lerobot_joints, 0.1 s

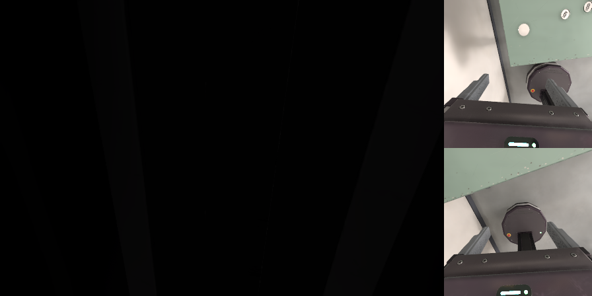R joints 3 -4 -40 97 -4 -101 44, 374 41 176, 0 0 -100, 0 -100 0, 110. L joints 34 67 -50 89 -76 -19 103, 419 412 176, 0 0 -100, 0 -100 0, 110. Torso joints 931. Base. Camera -126 -12 469, 80 26 -54, 32 -95 3
{"right_j1.pos": 3.0, "right_j2.pos": -3.6, "right_j3.pos": -39.6, "right_j4.pos": 96.8, "right_j5.pos": -4.0, "right_j6.pos": -101.4, "right_j7.pos": 43.6, "right_grip.pos": 100, "left_j1.pos": 33.7, "left_j2.pos": 67.1, "left_j3.pos": -49.7, "left_j4.pos": 89.4, "left_j5.pos": -76.0, "left_j6.pos": -18.8, "left_j7.pos": 102.5, "left_grip.pos": 100, "t1.pos": 930.7, "forward.pos": 0.0, "left.pos": 0.0, "turn_left.pos": 0.0}

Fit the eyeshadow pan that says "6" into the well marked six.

{"right_j1.pos": 2.9, "right_j2.pos": -3.5, "right_j3.pos": -39.7, "right_j4.pos": 97.0, "right_j5.pos": -4.0, "right_j6.pos": -101.5, "right_j7.pos": 43.7, "right_grip.pos": 100, "left_j1.pos": 33.5, "left_j2.pos": 67.3, "left_j3.pos": -49.6, "left_j4.pos": 89.6, "left_j5.pos": -76.0, "left_j6.pos": -18.7, "left_j7.pos": 102.6, "left_grip.pos": 100, "t1.pos": 930.6, "forward.pos": 40.7, "left.pos": -19.5, "turn_left.pos": 0.0}
